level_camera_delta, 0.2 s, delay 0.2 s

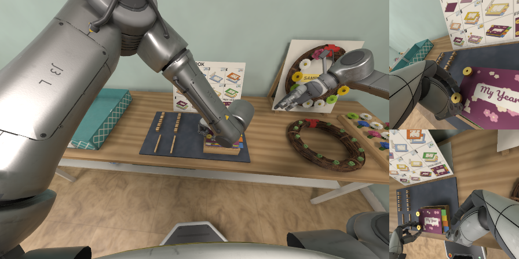R 346 334 429, -84 35 -43, 5 82 57, 5, tips 16 35 135, 17 66 135, 7 47 80, -11 44 71. L 65 468 381, 0 100 0, 69 0 -72, 22, tips 15 -30 134, 25 -68 135, 6 -68 135, -11 -43 72. Base. Head -3 48. Camera 570, 0 75 67, 100 0 0

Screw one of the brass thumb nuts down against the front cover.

R500500500500500500501t500500500i500500500m500500500r500500500 L500500501500549500499t500502500i500506500m500500500r500500500 B500500500
